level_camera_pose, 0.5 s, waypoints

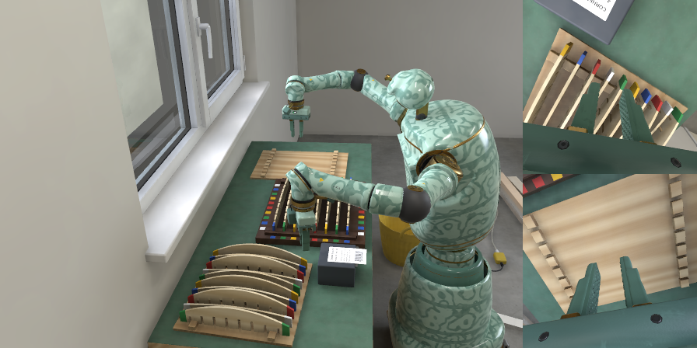R 104 820 1980, 0 100 0, -96 0 29, 25. L 75 835 1193, 1 100 -1, 10 -1 -100, 25. Base. Camera 1001, -3 45 89, 100 6 0
R526705745500600500404500529025 L519709548501600499510499400025 B500500500

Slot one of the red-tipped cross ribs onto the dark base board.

R526705745500600499404501529025 B526611354
